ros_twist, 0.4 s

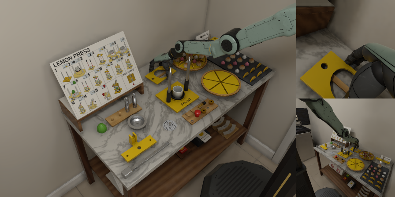R 770 65 22, -1 6 -100, 98 22 0, 104, tips 19 -5 149, 31 119 150, 9 116 150, -13 51 67. Base. Camera -173 969 1116, 54 -46 -71, -66 -75 -1

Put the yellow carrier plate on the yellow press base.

twist: {linear: {x: 0.000, y: 0.000, z: 0.052}, angular: {x: 0.00, y: 0.00, z: 0.00}}
gripper: {position: 0.089}
thumb: {thumb_x: 0.000, thumb_y: 0.000, thumb_z: 0.000}
index: {index_x: 0.000, index_y: 0.000, index_z: 0.000}
middle: {middle_x: 0.000, middle_y: 0.000, middle_z: 0.000}
ring: {ring_x: 0.000, ring_y: 0.000, ring_z: 0.000}
cmd_vel: {linear: {x: 0.000, y: 0.000}, angular: {z: 0.000}}
